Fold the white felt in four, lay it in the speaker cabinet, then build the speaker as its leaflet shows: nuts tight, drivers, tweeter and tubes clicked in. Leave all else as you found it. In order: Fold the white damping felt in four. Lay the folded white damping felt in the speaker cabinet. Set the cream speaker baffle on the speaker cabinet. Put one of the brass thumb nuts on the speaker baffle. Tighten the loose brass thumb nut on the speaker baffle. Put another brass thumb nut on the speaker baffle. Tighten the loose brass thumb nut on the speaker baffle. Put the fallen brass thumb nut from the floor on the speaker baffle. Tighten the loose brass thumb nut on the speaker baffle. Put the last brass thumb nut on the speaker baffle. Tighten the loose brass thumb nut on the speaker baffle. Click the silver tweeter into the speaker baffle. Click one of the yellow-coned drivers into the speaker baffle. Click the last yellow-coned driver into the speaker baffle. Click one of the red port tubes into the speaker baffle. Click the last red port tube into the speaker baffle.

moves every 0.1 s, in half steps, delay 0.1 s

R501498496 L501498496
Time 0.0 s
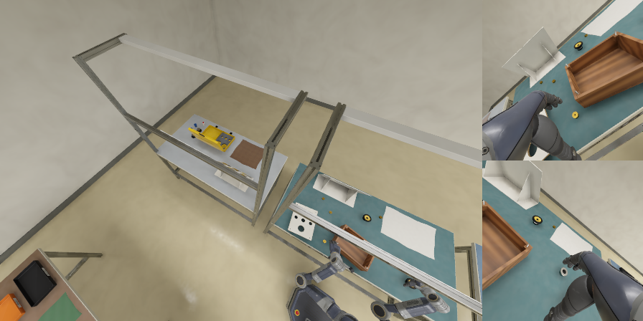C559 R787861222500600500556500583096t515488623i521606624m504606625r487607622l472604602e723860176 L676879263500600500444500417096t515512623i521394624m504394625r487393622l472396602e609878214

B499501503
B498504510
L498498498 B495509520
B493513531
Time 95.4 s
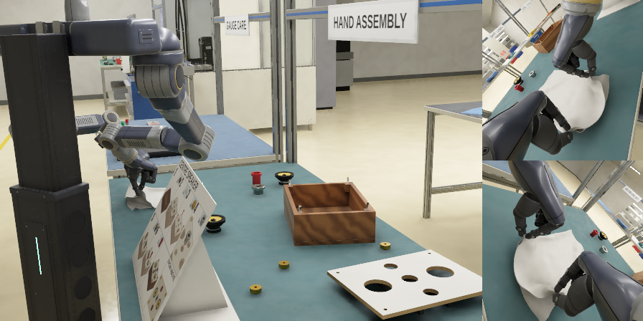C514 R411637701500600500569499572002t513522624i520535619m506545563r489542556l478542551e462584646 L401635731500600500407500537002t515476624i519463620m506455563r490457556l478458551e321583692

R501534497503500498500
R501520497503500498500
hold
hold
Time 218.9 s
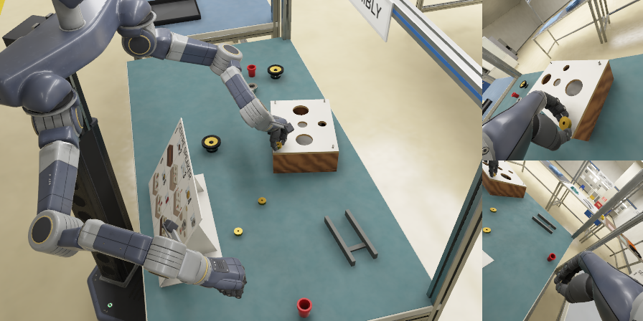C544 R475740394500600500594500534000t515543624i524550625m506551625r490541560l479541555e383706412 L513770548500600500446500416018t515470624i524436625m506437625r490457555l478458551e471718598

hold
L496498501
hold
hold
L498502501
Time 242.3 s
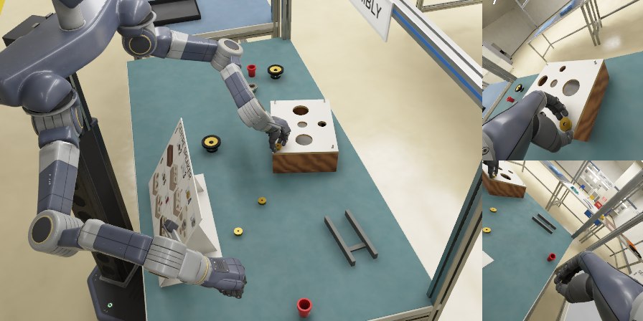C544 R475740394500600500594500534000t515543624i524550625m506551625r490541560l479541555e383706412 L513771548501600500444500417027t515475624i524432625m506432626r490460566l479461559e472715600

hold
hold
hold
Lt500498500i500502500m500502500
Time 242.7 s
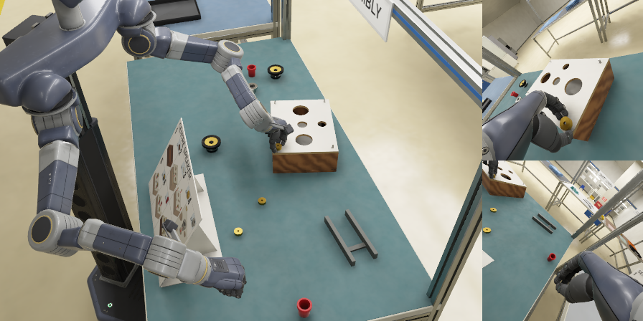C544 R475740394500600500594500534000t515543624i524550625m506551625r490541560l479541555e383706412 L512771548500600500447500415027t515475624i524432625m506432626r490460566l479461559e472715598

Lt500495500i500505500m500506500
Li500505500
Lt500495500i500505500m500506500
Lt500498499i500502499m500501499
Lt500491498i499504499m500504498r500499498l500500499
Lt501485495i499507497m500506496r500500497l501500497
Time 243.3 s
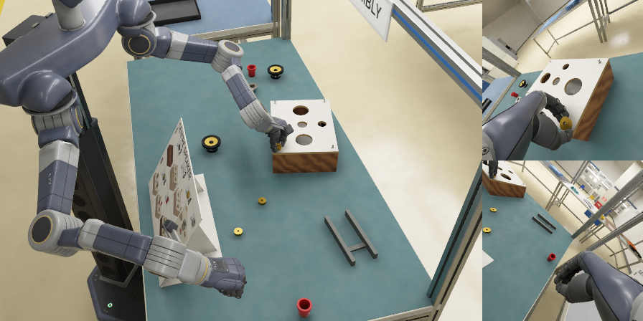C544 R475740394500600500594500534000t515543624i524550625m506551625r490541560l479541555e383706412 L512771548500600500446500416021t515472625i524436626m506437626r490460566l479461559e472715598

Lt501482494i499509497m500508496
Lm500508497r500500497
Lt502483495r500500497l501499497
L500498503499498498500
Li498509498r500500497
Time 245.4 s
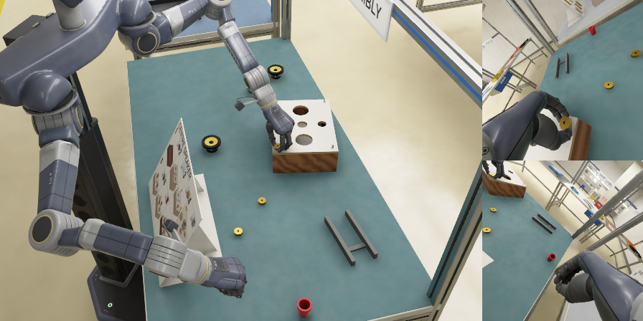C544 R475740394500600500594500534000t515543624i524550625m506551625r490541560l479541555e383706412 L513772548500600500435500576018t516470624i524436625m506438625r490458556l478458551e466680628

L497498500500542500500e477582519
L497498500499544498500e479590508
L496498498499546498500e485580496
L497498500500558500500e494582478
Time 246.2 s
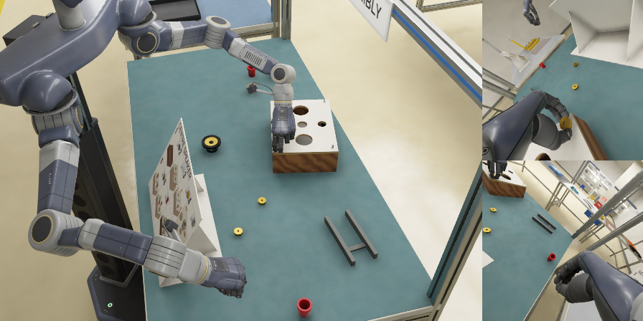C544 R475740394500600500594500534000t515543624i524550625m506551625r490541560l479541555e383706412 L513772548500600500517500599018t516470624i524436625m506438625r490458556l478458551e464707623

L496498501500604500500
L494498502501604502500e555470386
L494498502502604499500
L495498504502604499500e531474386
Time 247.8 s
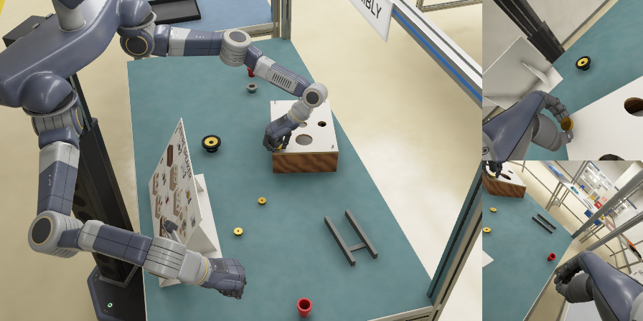C544 R475740393500600500594500534000t515543624i524550625m506551625r490541560l479541555e383707412 L512772547500600500598500518023t516474625i524435625m506437625r490458556l478458551e480700590

L498500507500396500500t500501500i500499500m500497500r500500501l500500501
L498500504500394500500r500502503l500501501e450516608
L498498501499394498500t498499499m500498500r500501506l501502505
L500498503499394498500l501502505e443508591
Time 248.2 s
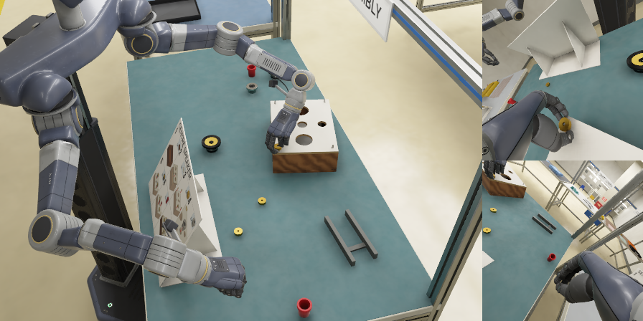C544 R475740394500600500594500534000t515543624i524550625m506551625r490541560l479541555e383706412 L512772548500600500558500582027t516475625i524433625m506433625r490458557l478459552e472704612

L500498503499396498500r500500503l500501503
L500498503499402498500r500500502l500500502e462472560
L498498501499422498500r500500502l500500502e487442537
L497498500499446498500e506428515
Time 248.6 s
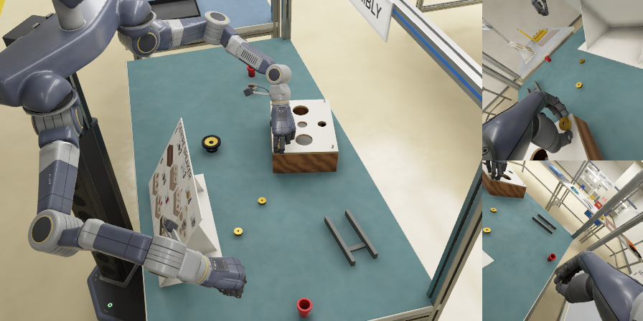C544 R475740394500600500594500534000t515543624i524550625m506551625r490541560l479541555e383706412 L513772548500600501485499599026t515474624i524433625m506432625r490459562l478461556e461702629

L497500500499458498500r500500502l500500502e519420496
L498500501499460498500r500500502e525410484
L497498502499460498500e526420474
L497498502500462500500
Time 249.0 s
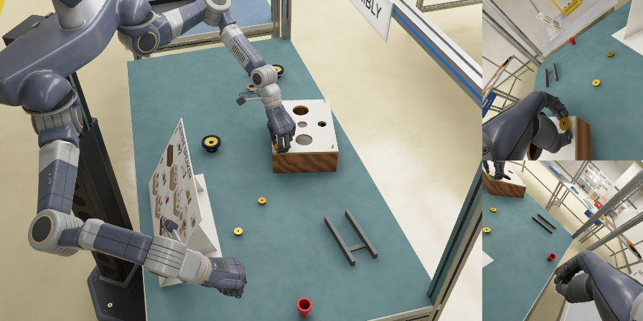C544 R475740394500600500594500534000t515543624i524550625m506551625r490541560l479541555e383707412 L513772548500600500451500587026t515474624i524433625m506432625r490459565l478461559e465684629

L496498501498466501500
L494500499498466501500e498514504
L498498501500466500500
L500498503500466500500
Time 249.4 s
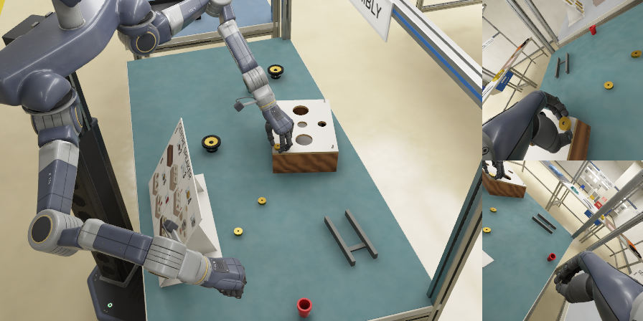C544 R475740394500600500594500534000t515543624i524550625m506551625r490541560l479541555e383706412 L512772548500600500430500571026t515474624i524433625m506432625r490459566l478461559e466678627

L500498503500464500500
L498500501500448500500e494566499
L499500498500420500500e505578479
L500498500499402498500
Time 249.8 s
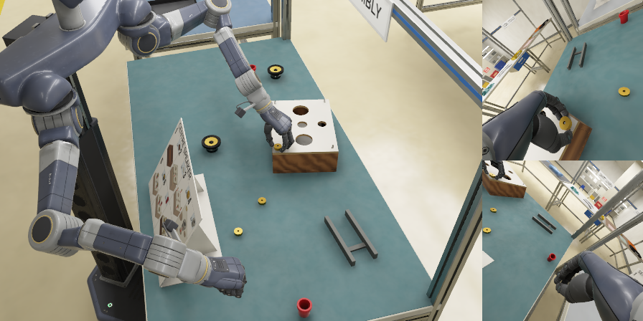C544 R475740394500600500594500534000t515543624i524550625m506551625r490541560l479541555e383707412 L512772548499600500411499546026t515474624i524433625m506432625r490459566l478461559e464690629

L500498500502396499500e532564432
L497500500502396499500
L497500500502398499500e534548408
L496502501501398502500
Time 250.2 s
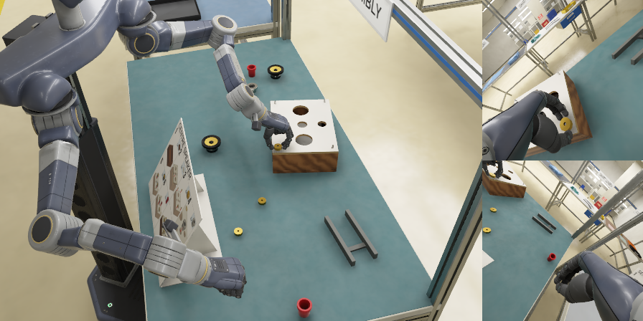C544 R475740394500600500594500534000t515543624i524550625m506551625r490541560l479541555e383706412 L513771548501600499404500473027t515474624i524433625m506432625r490459566l478461559e469705617

L498500501501396502500e522534405
L496502501501424502500
L496500501501466502500
L497500502
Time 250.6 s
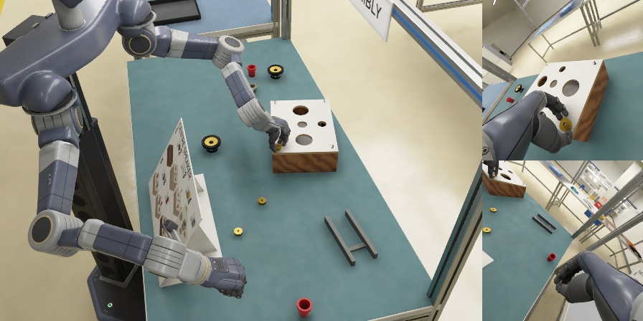C544 R475740394500600500594500534000t515543624i524550625m506551625r490541560l479541555e383706412 L513771548501600500444500417027t515474624i524433625m506432625r490459566l478461559e473713600

hold
Li500501500m500501500
Lt500496500i500505500m500505500
hold
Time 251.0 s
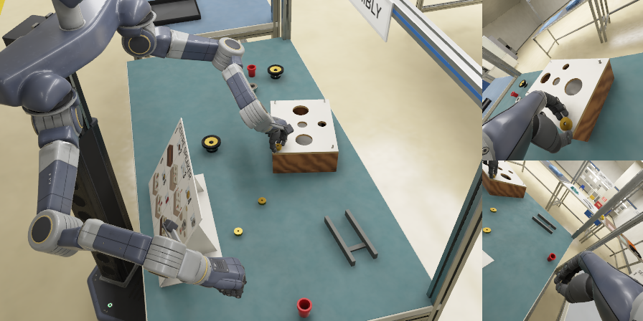C544 R475740394500600500594500534000t515543624i524550625m506551625r490541560l479541555e383706412 L512772548500600500447500415027t515474624i524433625m506432625r490459566l478461559e473713599

Li500505500m500505500
Lt501500500i500501500m500501500
Lt501494499i499504499m500503499r500500499
Lt501487496i498506498m500506497r500500497l501500497
Lt501482495i498508497m500508496
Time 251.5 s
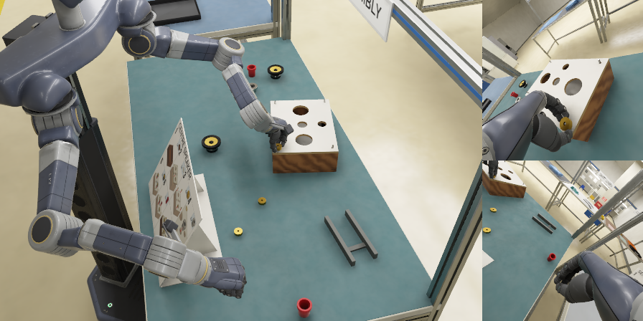C544 R475740394500600500594500534000t515543624i524550625m506551625r490541560l479541555e383706412 L512772548500600500446500416021t515472624i524437626m506436626r490459565l478461559e473713599

Lt501484495r500500497
Lt501484496i499509498m499509497r499500497l501500498
L497498502500498500500l500500498
Lr500500497l500500498
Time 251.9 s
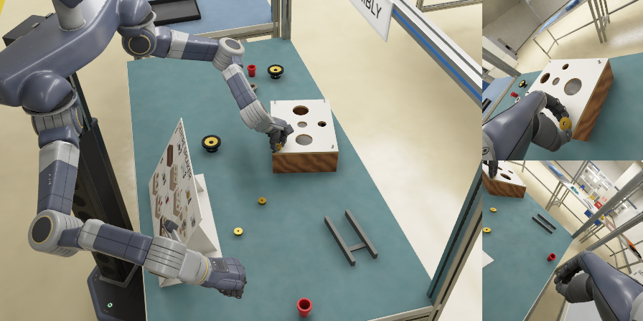C544 R475740394500600500594500534000t515543624i524550625m506551625r490541560l479541555e383706412 L513772548500600500446500416018t515471624i524437625m506437625r490459561l479461556e473713598

L498500501500500500500t501484495l500500498
L498500501500528500500r500499497l500499498
L498500501500568500500e492478557
L500498503500592500500
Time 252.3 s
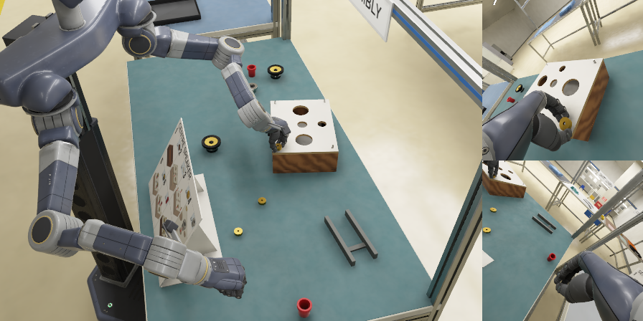C544 R475740394500600500594500534000t515543624i524550625m506551625r490541560l479541555e383706412 L513772548500600500435500424018t515470624i524438626m506437625r490459558l479460553e473713600

L498498504500600500500r500499498l500499498e479458587
R500498503 L500500503500600500500
L498500501498600501500e469450580
L497498502498600501500
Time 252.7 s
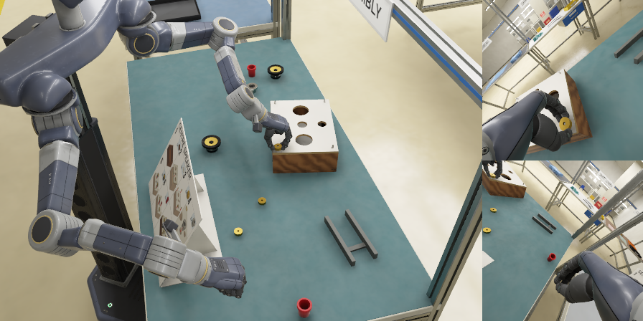C544 R475740394500600500594500534000t515543624i524550625m506551625r490541560l479541555e383706412 L513772548500600501401500489018t515471624i524438626m505437625r490458556l478459551e469704618

L497500502498600501500e477428554
L497500502497584500500
L497498502497558500500
L497500502500542500500e513442491
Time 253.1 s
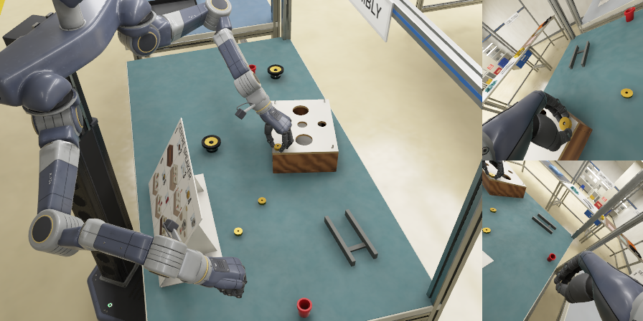C544 R475740394500600500594500534000t515543624i524550625m506551625r490541560l479541555e383706412 L512772548500600500415500553018t516470624i524437626m505437625r490458556l478459551e464690630

L497500500500536500500
L496500501498534501500t499485495r499499500
L497500502498534501500e517450473
L500500503500534500500e504494495
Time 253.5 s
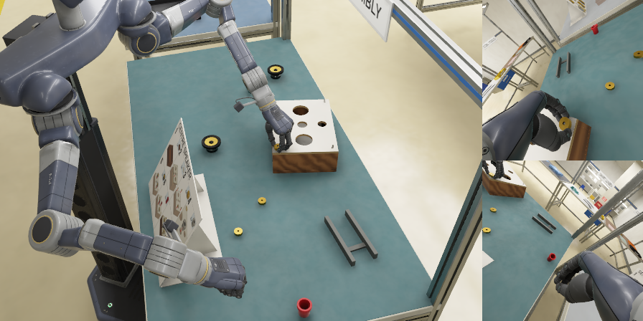C544 R475740394500600500594500534000t515543624i524550625m506551625r490541560l479541555e383706412 L512772548500600500433500574018t515470624i524437626m505436626r490458556l478459551e466677627

L500498503500532500500
L498498501500532500500e480578527
L498500501500534500500e478582524
L498498501500534500500e483578510
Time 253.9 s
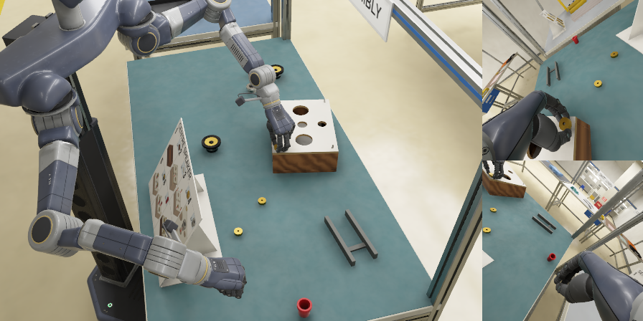C544 R475740394500600500594500534000t515543624i524550625m506551625r490541560l479541555e383706412 L512772548500600500453500588018t514471624i524438626m505437626r489457556l478459551e464683629

L498498501502536499500e487574499
L498498501502554499500e491588484
L498498501500576500500
L498498501498562501500
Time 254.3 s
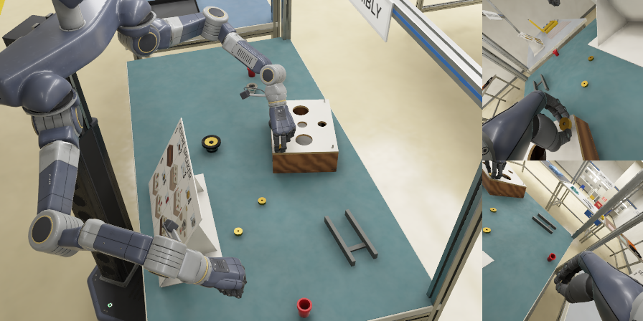C544 R475740394500600500594500534000t515543624i524550625m506551625r490541560l479541555e383707412 L512772548500600500487500599018t514471624i524438626m505437625r489457556l478459551e461700630

L498498501500528500500
hold
hold
hold
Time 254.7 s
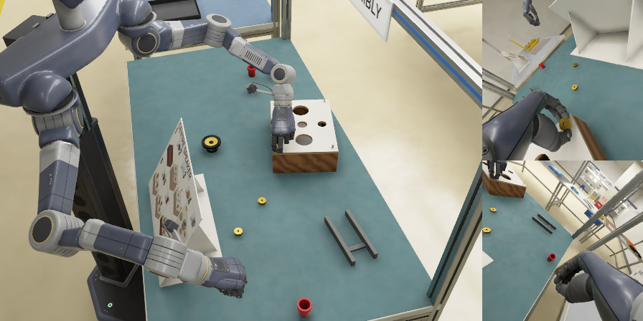C544 R475740394500600500594500534000t515543624i524550625m506551625r490541560l479541555e383707412 L512772548500600500507500600018t515471624i524438626m505437625r489457556l478459551e463705626

hold
L497498502
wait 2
L497498502500524500500t500481495i498510496m500510496
L497498502500546500500t501477492i498512495m500512494
L498498501500552500500
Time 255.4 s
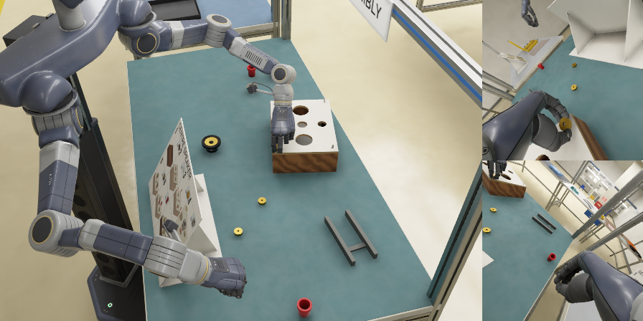C544 R475740394500600500594500534000t515543624i524550625m506551625r490541560l479541555e383707412 L512772548500600500514500599018t515471624i524438626m505437625r489457556l478459551e464705624

L498498501500552500500t501477492
L497496502500552500500i498512496e534488448
L497496502500548500500
L496498501500530500500
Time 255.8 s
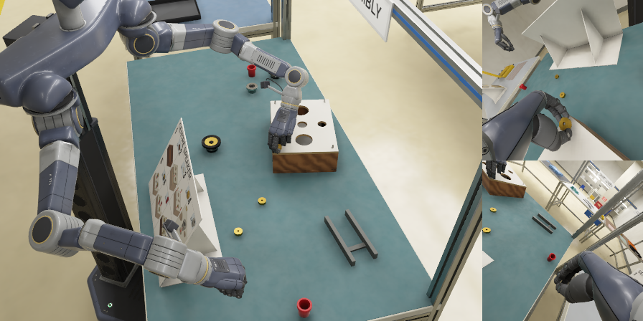C544 R475740394500600500594500534000t515543624i524550625m506551625r490541560l479541555e383706412 L512772548500600500551500586017t516470624i524438625m505438625r489457556l478459551e470705615

hold
L497496502500502500500t498476491m500511495
hold
L497498502500504500500
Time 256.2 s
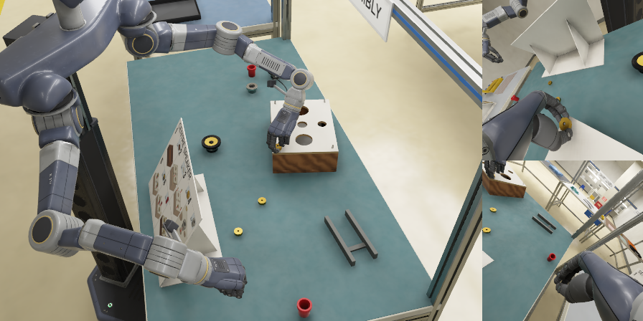C544 R475740394500600500594500534000t515543624i524550625m506551625r490541560l479541555e383706412 L513772548500600500562500579017t517470624i523438625m505438625r489457556l478459551e472704611

L496498501500520500500
L496498501502538499500
L496498501502546499500t497477492
L496496501500544500500e522484449
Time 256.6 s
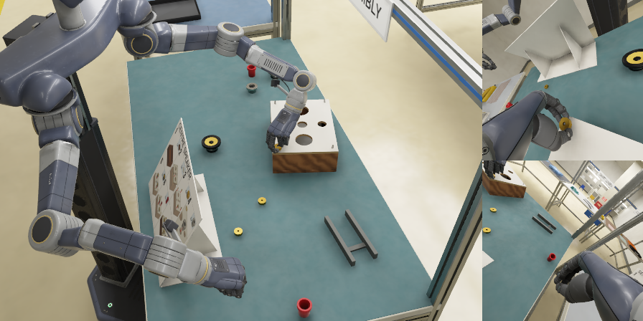C544 R475740394500600500594500534000t515543624i524550625m506551625r490541560l479541555e383706412 L513772548500600500572500569017t517470624i523438625m505438625r489457556l478459551e474703607

L497496502500528500500
L497498502500512500500t495476491m501510496
hold
hold
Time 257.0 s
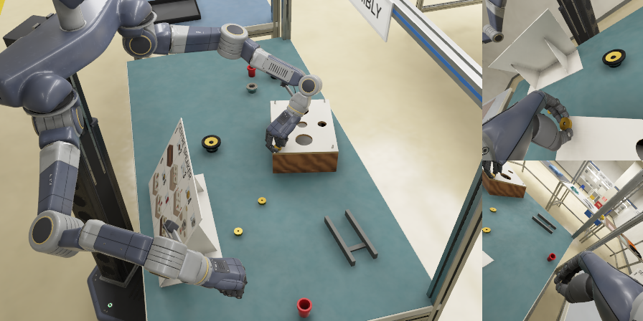C544 R475740394500600500594500534000t515543624i524550625m506551625r490541560l479541555e383707412 L513772548500600500585500552018t517471624i523437626m505439625r489457556l478459551e477701601

L495498504500500500500t496482494i499510497m500507497
L494498505500494500500t498494498i500504499m500503499
L494498505500466500500t500501500i500499500m500499500
L495498504500436500500t500502500i500497500m500498500
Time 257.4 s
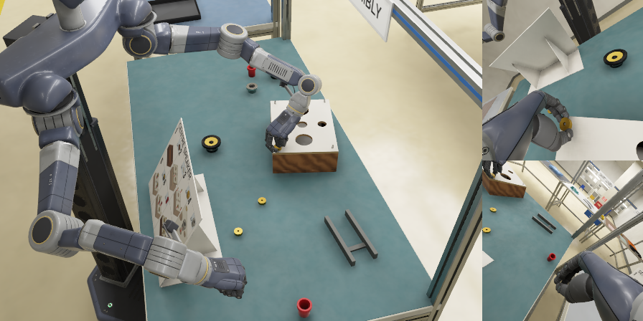C544 R475740394500600500594500534000t515543624i524550625m506551625r490541560l479541555e383707412 L512772548500600500583500556019t517472624i524438626m506438625r489457556l478459551e477701601

L496498505500422500500t500502500i500496500m500497500e464516573
L498498504499424498500t501502500i500496500m500497500
L498498501497452500500
L500500500498482501500m499500499
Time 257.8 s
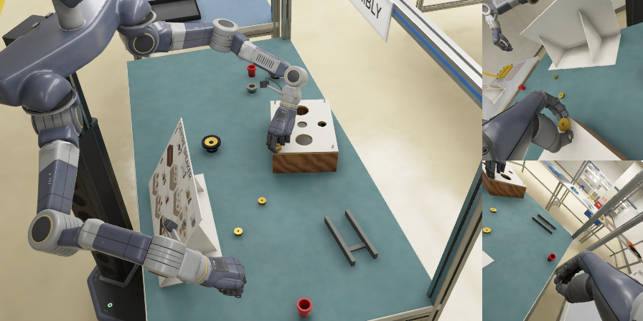C544 R475740394500600500594500534000t515543624i524550625m506551625r490541560l479541555e383706412 L512771548500600500543500590026t517475624i524433626m506433626r489457556l478459551e469705616

hold
hold
Lt498496500i500505500m501503500r501503510l501502509
Lt498495500m501504501
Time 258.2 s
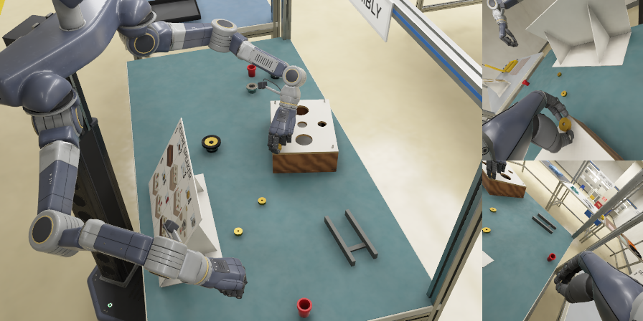C544 R475740394500600500594500534000t515543624i524550625m506551625r490541560l479541555e383706412 L512772548500600500540500592027t517475624i524433626m505434625r489457556l478459551e468705618

Lt498495500i500506500
Lt499500500i500506500m500499500
Lt500492498i499504499m500504498
Lt502478493i498510496m499511495r500499498l500500498
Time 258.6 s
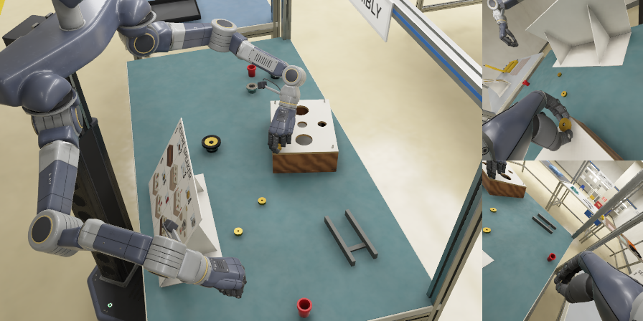C544 R475740394500600500594500534000t515543624i524550625m506551625r490541560l479541555e383706412 L512771548500600500540500592021t515473625i524438626m506435626r490460566l479461560e468705618

Lt503472490i498512495m499514494r500500497
Ll501500497
Li498513495m500514494r500500497
Lr500500497l501499497
L498498501499498498500
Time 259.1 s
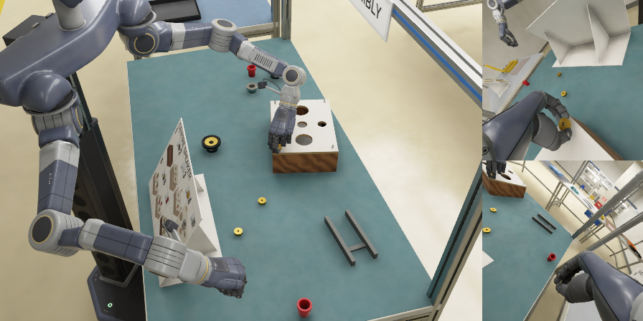C544 R475740394500600500594500534000t515543624i524550625m506551625r490541560l479541555e383706412 L512772548500600500540500591017t515470624i524439625m505436625r491460563l479461557e468705618

Lr500500497l500500498
L498498501500504500500m500513495l500500498
L498498501500522500500r499500497l500500498e518490477
L498498501500540500500
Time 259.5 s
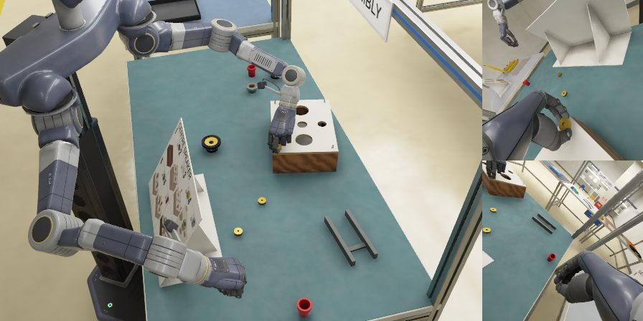C544 R475740394500600500594500534000t515543624i524550625m506551625r490541560l479541555e383706412 L512772548500600500541500591017t516470624i524439625m506436625r491460559l479460554e468706618

L497498502500548500500r500499498l500499498
L497498502500548500500
L497498502502548499500t498475491
L497498502502546499500t497472489i497514495m499514494r499498499l500499499e524486445
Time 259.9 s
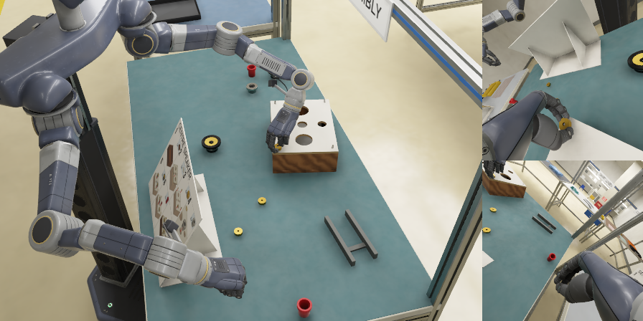C544 R475740394500600500594500534000t515543624i524550625m506551625r490541560l479541555e383707412 L512772548500600499568501573016t520469624i524439625m506437625r490459557l479459552e473704609

L497498502500530500500t496469486i497516494m499515493
Lt496466484i497518493m500516492
Lt495466484r500499499
Lt494467484
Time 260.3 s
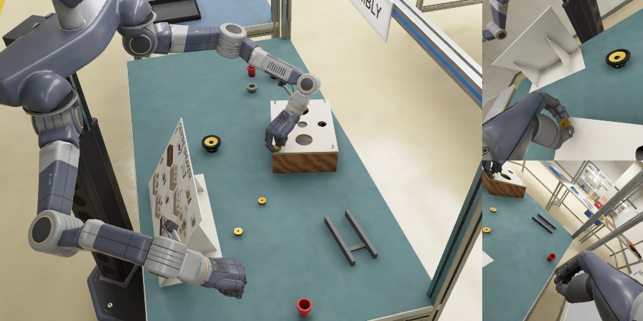C544 R475740394500600500594500534000t515543624i524550625m506551625r490541560l479541555e383706412 L512772548500600499582500557014t522468624i523439625m505439625r490458556l478458551e476702603

Lt495474490i499514495m499512495r500499500
Lt498491497i500505498m499504498r500500501
Lt500501500i500499500m499499500
Lt500502500i499497500m500498500r500501500
L498496501t499503500i499496500m500497500
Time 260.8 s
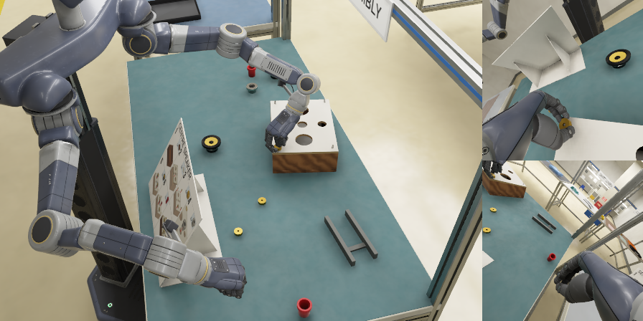C544 R475740394500600500594500534000t515543624i524550625m506551625r490541560l479541555e383706412 L512772548500600499582500557016t523470624i524439625m506438625r490457556l478458551e476702603

L498488501t499503500i499496500m500496500
L498478501t496510500i500491500m500490500r500502503l500502504
L497476502t495508500i501492500r500501506l500501503
L497480502t495506500m501494500r500501506l501502506
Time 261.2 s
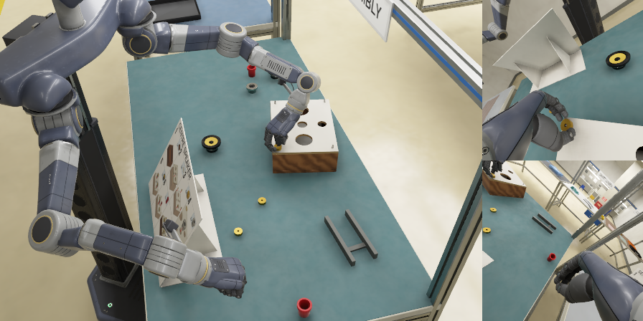C544 R475740394500600500594500534000t515543624i524550625m506551625r490541560l479541555e383706412 L512769548500600500583500556026t522474624i522433625m506433625r490459557l478459551e476701603

L498488501t496501500l501501504
Lr500500502l500500503
Lt498500500r500500502l500500502
Lr500500502l500500502
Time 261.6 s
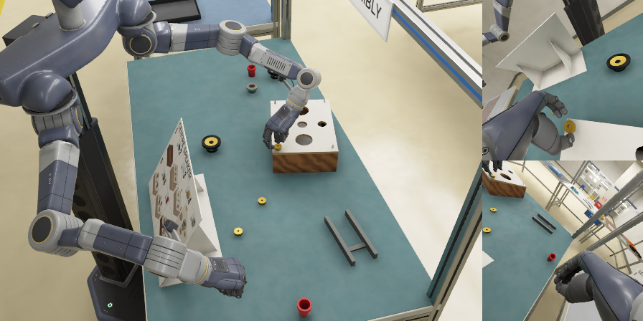C544 R475740394500600500594500534000t515543624i524550625m506551625r490541560l479541555e383706412 L512767548500600500582500557037t516479624i523427625m507427625r490460563l478460557e476700604

L496496501r500500502
L491478491500498500500r500500502
L486462478500496500500
L473460450500492500500e506482495
